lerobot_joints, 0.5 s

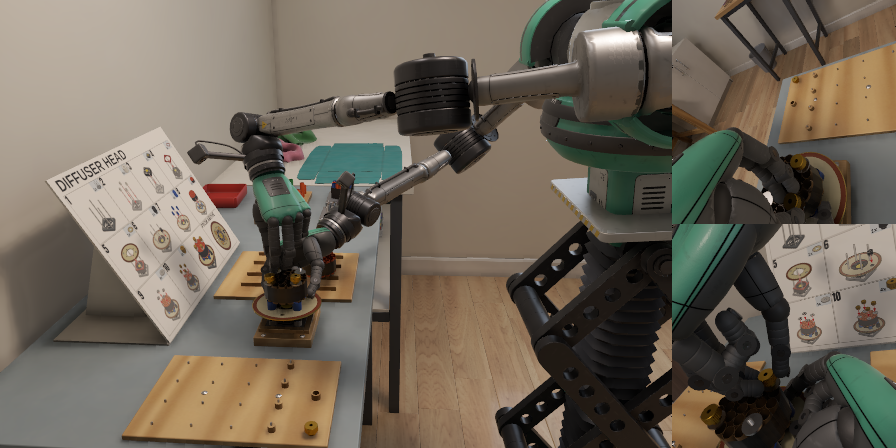R joints 42 25 -67 85 31 -17 85, 528 96 878, 1 86 -51, 100 -1 2, 34, tips 18 12 125, 16 79 125, 6 44 72, -10 41 64, -21 39 58. L joints 87 -5 -105 32 84 -112 158, 546 97 930, 0 1 -100, 52 -85 -1, 11, tips 16 -33 125, 23 -59 125, 6 -58 124, -10 -43 56, -22 -42 51. Torso joints 311. Base. Camera 372 929 1296, 9 -94 -34, -100 -8 -2
{"right_j1.pos": 41.9, "right_j2.pos": 25.4, "right_j3.pos": -66.6, "right_j4.pos": 84.8, "right_j5.pos": 31.5, "right_j6.pos": -16.6, "right_j7.pos": 84.6, "right_grip.pos": 36, "right_thumb_x.pos": 17.6, "right_thumb_y.pos": 12.2, "right_thumb_z.pos": 124.6, "right_index_x.pos": 15.8, "right_index_y.pos": 79.1, "right_index_z.pos": 125.5, "right_middle_x.pos": 6.2, "right_middle_y.pos": 43.6, "right_middle_z.pos": 72.1, "right_ring_x.pos": -9.6, "right_ring_y.pos": 40.9, "right_ring_z.pos": 63.8, "right_little_x.pos": -21.2, "right_little_y.pos": 39.3, "right_little_z.pos": 58.3, "left_j1.pos": 87.1, "left_j2.pos": -4.7, "left_j3.pos": -104.7, "left_j4.pos": 32.3, "left_j5.pos": 84.5, "left_j6.pos": -111.6, "left_j7.pos": 157.5, "left_grip.pos": 12, "left_thumb_x.pos": 16.2, "left_thumb_y.pos": -32.6, "left_thumb_z.pos": 124.7, "left_index_x.pos": 23.3, "left_index_y.pos": -59.1, "left_index_z.pos": 124.8, "left_middle_x.pos": 6.4, "left_middle_y.pos": -58.2, "left_middle_z.pos": 124.0, "left_ring_x.pos": -10.3, "left_ring_y.pos": -43.0, "left_ring_z.pos": 56.2, "left_little_x.pos": -21.7, "left_little_y.pos": -41.6, "left_little_z.pos": 51.1, "t1.pos": 311.4, "forward.pos": 0.0, "left.pos": 0.0, "turn_left.pos": 0.0}

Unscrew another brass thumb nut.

{"right_j1.pos": 42.1, "right_j2.pos": 25.2, "right_j3.pos": -66.9, "right_j4.pos": 84.3, "right_j5.pos": 31.6, "right_j6.pos": -16.7, "right_j7.pos": 84.5, "right_grip.pos": 34, "right_thumb_x.pos": 14.8, "right_thumb_y.pos": 12.8, "right_thumb_z.pos": 124.3, "right_index_x.pos": 15.2, "right_index_y.pos": 77.9, "right_index_z.pos": 125.3, "right_middle_x.pos": 6.2, "right_middle_y.pos": 43.6, "right_middle_z.pos": 72.2, "right_ring_x.pos": -9.6, "right_ring_y.pos": 41.0, "right_ring_z.pos": 63.1, "right_little_x.pos": -20.8, "right_little_y.pos": 39.3, "right_little_z.pos": 58.0, "left_j1.pos": 94.8, "left_j2.pos": 15.2, "left_j3.pos": -110.4, "left_j4.pos": 78.3, "left_j5.pos": 66.4, "left_j6.pos": -94.0, "left_j7.pos": 130.1, "left_grip.pos": 17, "left_thumb_x.pos": 16.2, "left_thumb_y.pos": -30.2, "left_thumb_z.pos": 124.2, "left_index_x.pos": 23.4, "left_index_y.pos": -62.1, "left_index_z.pos": 124.8, "left_middle_x.pos": 6.4, "left_middle_y.pos": -61.8, "left_middle_z.pos": 124.0, "left_ring_x.pos": -10.6, "left_ring_y.pos": -43.0, "left_ring_z.pos": 55.8, "left_little_x.pos": -21.1, "left_little_y.pos": -41.1, "left_little_z.pos": 51.7, "t1.pos": 311.2, "forward.pos": 0.0, "left.pos": -0.1, "turn_left.pos": 0.0}
